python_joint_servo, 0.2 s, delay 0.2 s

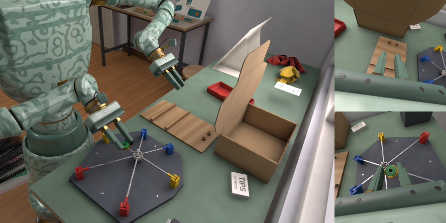R joints 51 23 -80 113 26 -108 -65, 504 -54 91, 82 -1 -58, 0 -100 1, 31. L joints 81 64 -102 134 30 -83 -62, 500 249 161, 82 0 -57, 1 -100 1, 20. Torso joints 298. Base. Camera 863 -413 596, -42 68 -60, 81 58 9
right.servo_j([0.896, 0.399, -1.399, 1.970, 0.456, -1.880, -1.128])
right.gripper.move(0.031)
left.servo_j([1.407, 1.110, -1.774, 2.344, 0.523, -1.449, -1.091])
left.gripper.move(0.020)
torso.move(0.298)
base.move(0.000, 0.000, 0.000)

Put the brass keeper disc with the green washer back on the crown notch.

right.servo_j([0.955, 0.323, -1.389, 1.838, 0.471, -1.809, -1.172])
right.gripper.move(0.029)
